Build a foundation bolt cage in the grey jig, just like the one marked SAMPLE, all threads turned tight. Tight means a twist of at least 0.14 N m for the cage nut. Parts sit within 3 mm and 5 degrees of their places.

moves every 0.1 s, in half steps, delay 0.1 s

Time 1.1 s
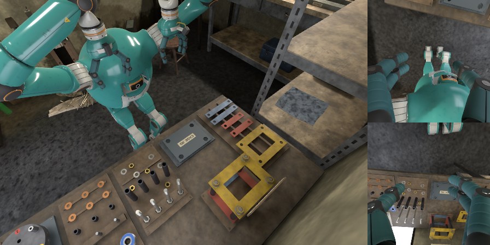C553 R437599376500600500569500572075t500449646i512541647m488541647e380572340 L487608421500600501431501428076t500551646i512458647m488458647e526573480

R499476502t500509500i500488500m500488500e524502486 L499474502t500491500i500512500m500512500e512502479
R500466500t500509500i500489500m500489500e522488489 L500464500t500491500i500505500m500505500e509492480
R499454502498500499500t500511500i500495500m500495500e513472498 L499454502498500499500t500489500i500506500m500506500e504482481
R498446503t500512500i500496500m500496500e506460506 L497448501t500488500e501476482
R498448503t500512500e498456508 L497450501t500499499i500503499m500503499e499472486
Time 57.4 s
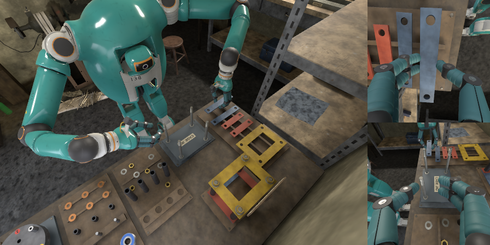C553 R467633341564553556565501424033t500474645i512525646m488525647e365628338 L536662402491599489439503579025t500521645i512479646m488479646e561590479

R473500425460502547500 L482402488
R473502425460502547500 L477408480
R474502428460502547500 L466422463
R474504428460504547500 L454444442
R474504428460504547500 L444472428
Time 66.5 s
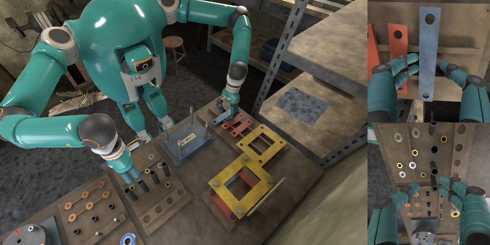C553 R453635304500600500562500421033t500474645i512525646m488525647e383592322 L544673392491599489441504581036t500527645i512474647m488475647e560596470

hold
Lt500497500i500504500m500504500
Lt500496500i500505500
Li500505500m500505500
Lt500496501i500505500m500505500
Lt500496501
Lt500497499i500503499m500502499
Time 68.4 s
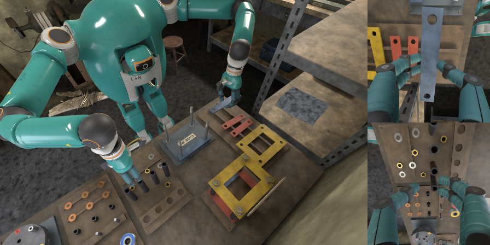C553 R453635304500600500562500421033t500474645i512525646m488525647e383592322 L540646389491599488441504580025t500522645i512480646m488480646e561584468

L420462455502498501500e490484432
L409486449
L406498447500498500500
L405500449
L405502449500498500500
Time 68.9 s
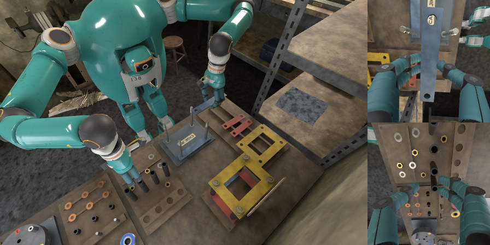C553 R453635304500600500562500421033t500474645i512525646m488525647e383593322 L519636377491599489440503580025t500522645i512480646m488480646e557581450

L408504451
L415502455
L437500465499498502500
L460500478
L481500489
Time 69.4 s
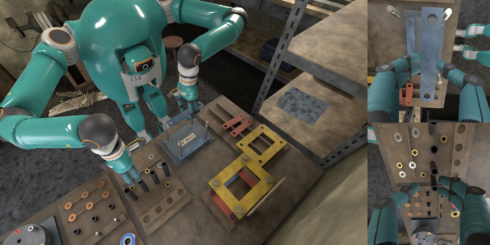C553 R453635304500600500562500421033t500474645i512525646m488525647e383593322 L496637365491599489439503579025t500522645i512480646m488480646e547582430

hold
hold
hold
L492504510
L485510519498500499500
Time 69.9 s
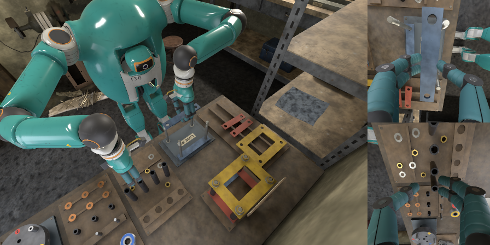C553 R453635304500600500562500421033t500474645i512525646m488525647e383593322 L494637363491599489438503579025t500522645i512480646m488480646e545583428

L482512524
L483512522
L490514513
L497514505
L499512502
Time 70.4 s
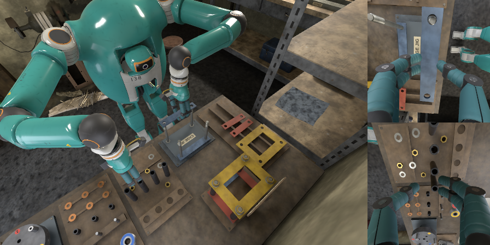C553 R453635304500600500562500421033t500474645i512525646m488525647e383593322 L490641368491599488438504579025t500522645i512480646m488480646e546584429

L500510500
L500510500
L500508500
L500504500
L500502500
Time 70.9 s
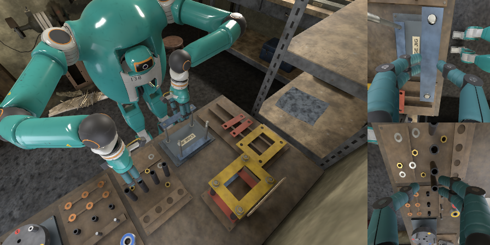C553 R453635304500600500562500421033t500474645i512525646m488525647e383593322 L490644368491599488438504579025t500522645i512480646m488480646e546586429

hold
hold
L500510500
L500524500
L500546500
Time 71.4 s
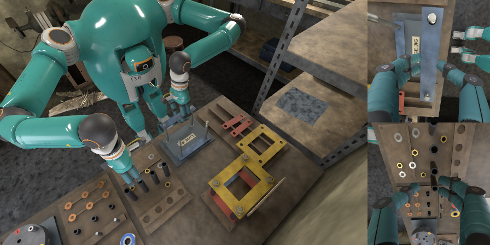C553 R453635304500600500562500421033t500474645i512525646m488525647e383593322 L490646368491599488438504579025t500522645i512480646m488480646e546587429

L500562500
L500574500
L501576498
L500568500
L500554500
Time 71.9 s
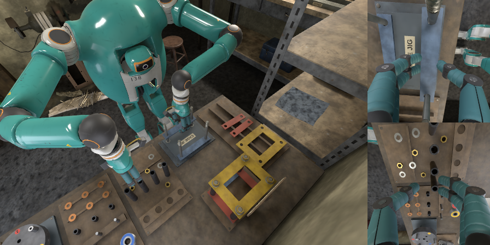C553 R453635304500600500562500421033t500474645i512525646m488525647e383593322 L490664368491599489439504579025t500522645i512480646m488480646e545597429

L502538501
L500526500t500488496i500510497m500510497
L500514500t500496499i500503499m500503499
Lt500501500i500499500m500499500
Lt500502500i500498500m500498500
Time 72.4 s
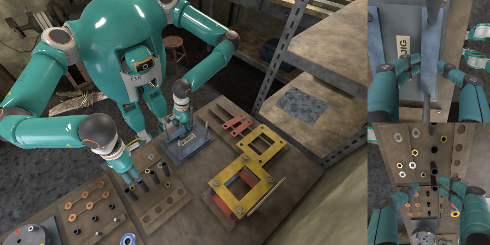C553 R453635304500600500562500421033t500474645i512525646m488525647e383593322 L490672368491599488438504579026t500523645i512480646m488480646e544602430

Lt500502499i500497500m500496500
Lt500502499i500497500
Lt500501500m500497500
Lm500497500
Lm500499500
Li500499500m500499500
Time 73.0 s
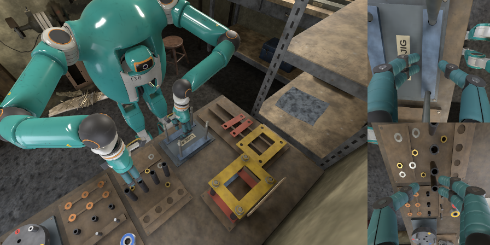C553 R453635304500600500562500421033t500474645i512525646m488525647e383593322 L490672368491599488438504579033t500526645i512476647m488475646e544602430

Lt500501500i500498500m500499500
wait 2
L500482500
L500462500
L500436500
L499416502
L500400500
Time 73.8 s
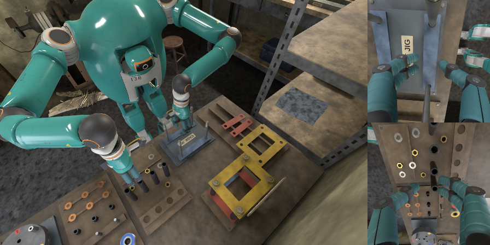C553 R453635304500600500562500421033t500474645i512525646m488525647e383593322 L490664368491599488438504579035t500527645i512474647m488475646e545598430

L500396500
L511398504501500498500
L527412508504500497500
L561448514505500496500
L591486521506500494500e529478551
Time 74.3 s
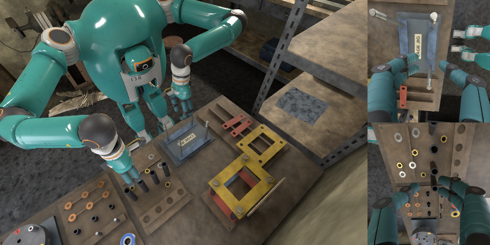C553 R453635304500600500562500421033t500474645i512525646m488525647e383593322 L493637369492599489438504579035t500527645i512474647m488474646e547583431

L604502524506500494500
L605502525506500494500
L605504525507500492500
L604506524507500492500
L599518523506500494500
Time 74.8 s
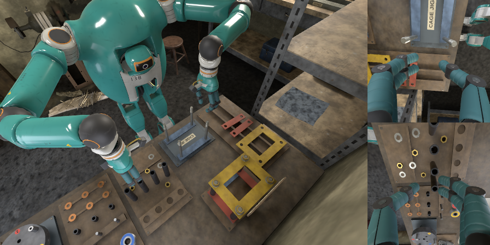C553 R453636304500600500562500421033t500474645i512525646m488525647e383593322 L520636375498600494439504579035t500527645i512474647m488474646e555579445

L595534523504498493500
L582558518
L567578515501500498500
L558584512
L550578509
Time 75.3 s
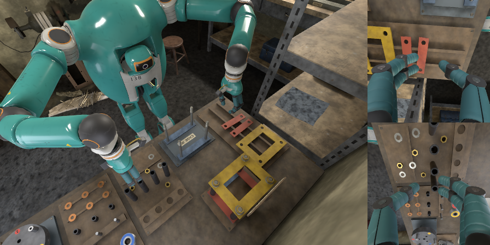C553 R453635304500600500562500421033t500474645i512525646m488525647e383593322 L544648381502600497438503579035t500527645i512474647m488474646e559584455

L536560509
L522538505
L511518501
hold
L500500500
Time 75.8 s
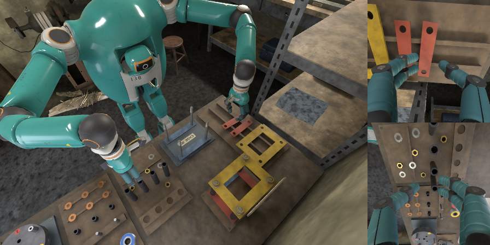C553 R453635304500600500562500421033t500474645i512525646m488525647e383593322 L553662383502600497438503579035t500527645i512474647m488474646e559590458

hold
L500502500
L500514496500506500500
L501526494500512500500
L501534494500514500500
L501536494500512500500
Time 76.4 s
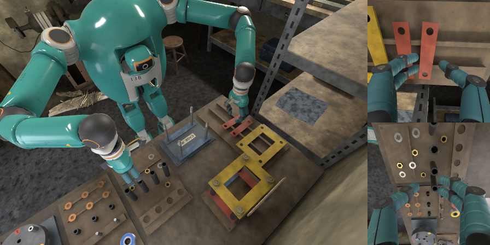C553 R453635304500600500562500421033t500474645i512525646m488525647e383593322 L553665382502600497442503581035t500527645i512474647m488474646e558592457

L500532496
L501524498
L500514500
Lm500499501
hold
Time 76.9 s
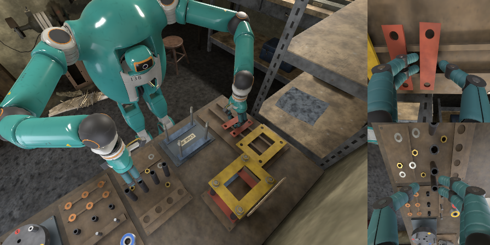C553 R453635304500600500562500421033t500474645i512525646m488525647e383593322 L553672382502600497446503584035t500527645i512474647m488475646e558596455

hold
hold
Lm500498500
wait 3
Lt500496501i500505500m500504500
Lm500505500
Lt500496500i500505500m500505500
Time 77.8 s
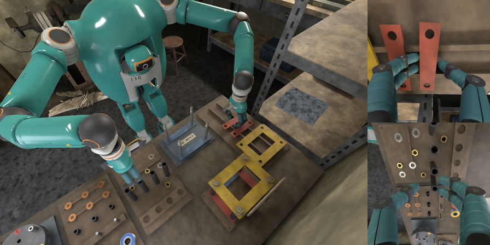C553 R453635304500600500562500421033t500474645i512525646m488525647e383593322 L553673382502600497446503584032t500525645i512476647m488475647e558596455

Lt500495500i500500499m500505500
Lt500496499i500503499m500502499
Lt500489497i500508498m500507498
Lt500484494i500514496m500512496
Lt500483493m500513496
L500496500t500483493i500514496m500514496
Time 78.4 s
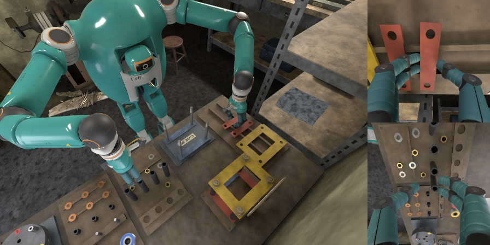C553 R453635304500600500562500421033t500474645i512525646m488525647e383593322 L553673382502600497446503584025t500521646i512479646m488479646e558596455

L500484500
L500468500
L497452498i500515495
L494438494
L489420491
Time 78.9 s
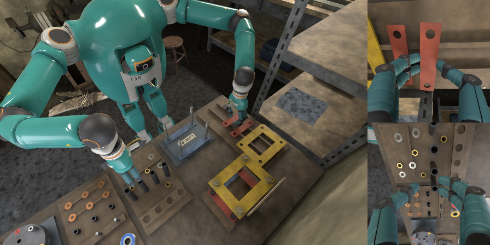C553 R453635304500600500562500421033t500474645i512525646m488525647e383593322 L553667381502600497446503584024t500521645i512479647m488479647e558593456

L484408489
L480402487e498448487
L474408485500496500500
L459428479500478500500t500484494i500514496m500513496
L442454472502458501500
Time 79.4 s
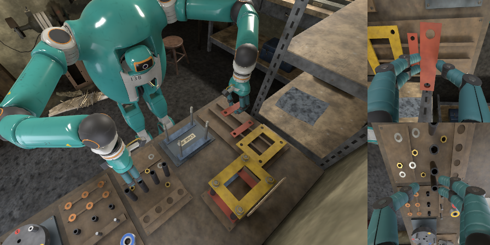C553 R453635304500600500562500421033t500474645i512525646m488525647e383592322 L548642378502600497445504584024t500521645i512479647m488479647e558581454

L425476465502440501500
L414492461500430500500
L410500461500426500500
L410502461499426502500
L409502463499426502500t500485495i500513496m500512496
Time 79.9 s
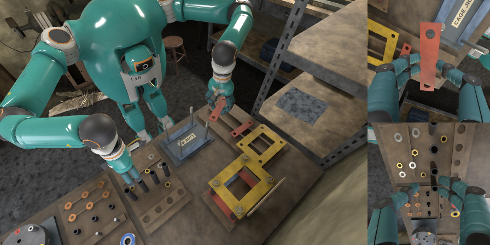C553 R453635304500600500562500421033t500474645i512525646m488525647e383593322 L528636369503600499409504542024t500521645i512479647m488479647e552578439

L409502463500426500500
L410502461500424500500
L410502461499426502500
L413502463499430502500
L423502466499436502500
